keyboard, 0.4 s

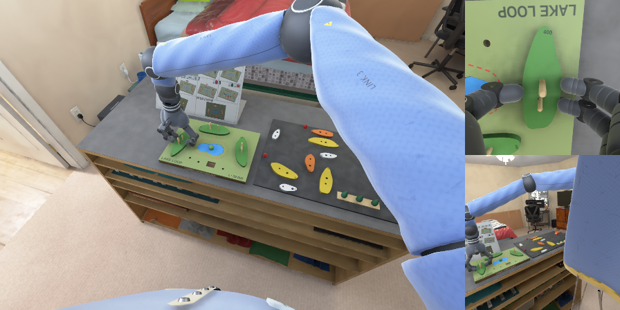R -217 686 622, -1 100 0, -93 -1 38, 45, tips 0 -36 160, 15 32 160, -15 31 160. Base. Camera 718, 0 78 62, 100 0 0

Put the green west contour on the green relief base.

> r6 z4
